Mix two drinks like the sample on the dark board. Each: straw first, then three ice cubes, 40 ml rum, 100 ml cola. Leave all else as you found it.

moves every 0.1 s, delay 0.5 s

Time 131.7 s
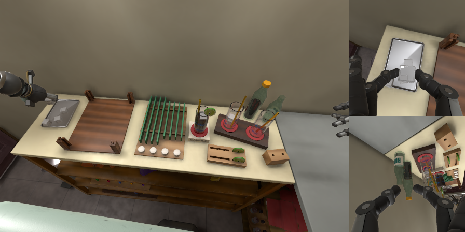C552 R653620351444571543439500421023t500479645i523602629m500520647r477601630e644546258 L359642385486586549599509511023t500522645i523413641m500481646r477413641e366551280 E508552

L566482495e518484528
L565484495499501499500
L566485494499506499500
L565486493499514499500
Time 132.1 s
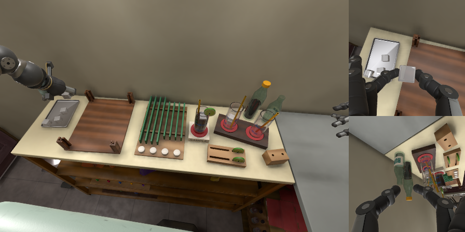C552 R653621351444571543439500421023t500479645i523602629m500520647r477601630e644546258 L387632384486586549599509511023t500522645i523413641m500481646r477413641e367547283 E508552

L564487494499522499500
L564488494499528498500e514492515
L565489494499532497500e513492513
L565489495499534497500e514495514
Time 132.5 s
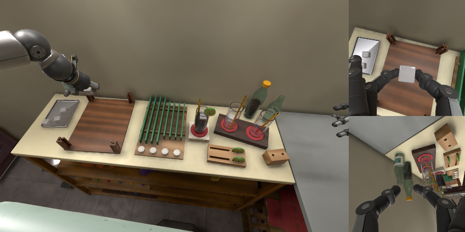C552 R653620351444571543439500421023t500479645i523602629m500520647r477601630e643546258 L415625382489586549599509508023t500522645i523413641m500481646r477413641e375541294 E508552

L563490495499534497500e518495517
L564491496499534497500
L564492496499530497500
L565493495500524498500
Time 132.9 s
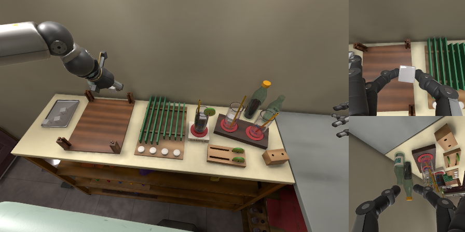C552 R653620351444571543439500421023t500479645i523602629m500520647r477601630e644546258 L448619380513587547593506463023t500522645i523413641m500481646r477413641e381537301 E508552

L566493494500517498500
L567494493500508499500e547494527
L566496493500503499500e552493525
L567496494
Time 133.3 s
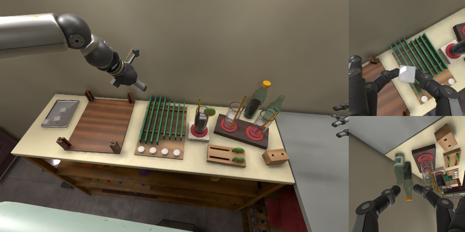C552 R653621351444571543439500421023t500479645i523602629m500520647r477601630e643546258 L473617379533587536570503428023t500522645i523413641m500481646r477413641e390535310 E508552

L566497494
L565499493
L564501493
L565503493
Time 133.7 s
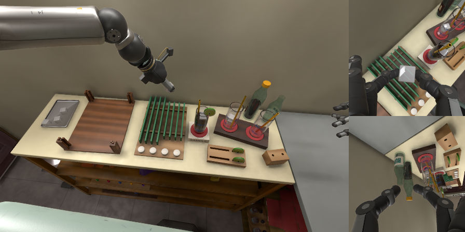C552 R653620351444571543439500421023t500479645i523602629m500520647r477601630e643546258 L502614377540587530557502418023t500522645i523413641m500481646r477413641e409532321 E508552

L566506492
L566509492
L558514492
L544520493
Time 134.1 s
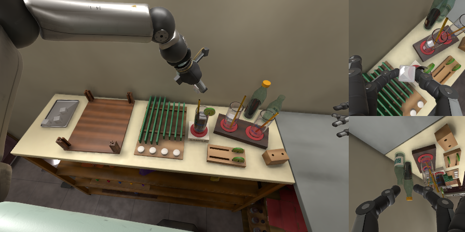C552 R653620351444571543439500421023t500479645i523602629m500520647r477601630e643546258 L531614375540587530557502418023t500522645i523413641m500481646r477413641e434532328 E508552

L528523494
L512523496
L500516499
L497507499500500500500
